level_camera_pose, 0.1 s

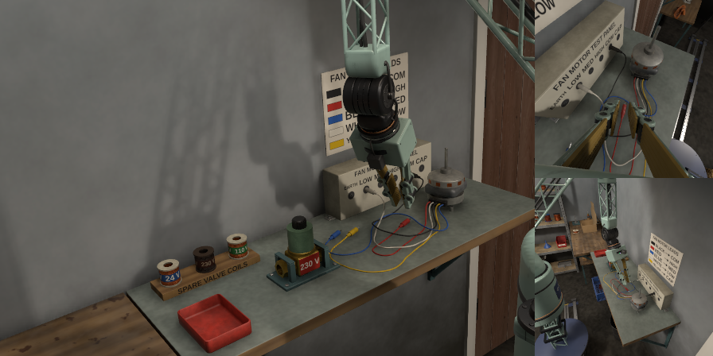R 271 614 1332, 27 89 38, 81 1 -59, 22. Base. Camera 697, -4 37 93, 100 10 0
R568654583527589538581501441022 B500500500

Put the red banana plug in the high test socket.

R568656583530589535576500435022
